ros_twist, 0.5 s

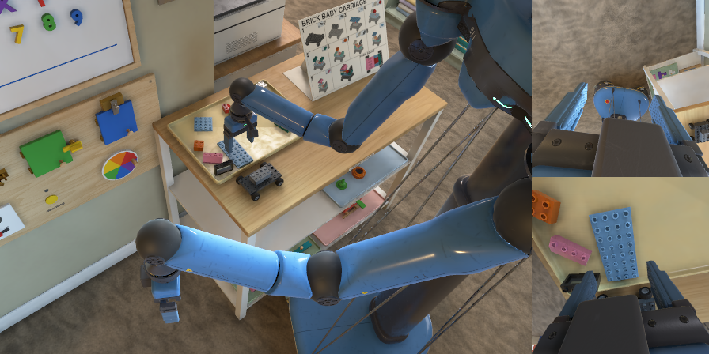R 416 -458 70, 0 0 -100, -88 -47 0, 76. L 635 111 261, 0 0 -100, 0 -100 0, 94. Base. Camera 568 489 1155, -16 -59 -79, -98 15 8

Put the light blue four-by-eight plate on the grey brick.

right_twist: {linear: {x: 0.000, y: 0.000, z: -0.082}, angular: {x: 0.00, y: 0.00, z: -0.02}}
right_gripper: {position: 0.076}
left_twist: {linear: {x: 0.000, y: 0.000, z: 0.000}, angular: {x: 0.00, y: 0.00, z: 0.00}}
left_gripper: {position: 0.094}
cmd_vel: {linear: {x: 0.000, y: 0.000}, angular: {z: 0.000}}
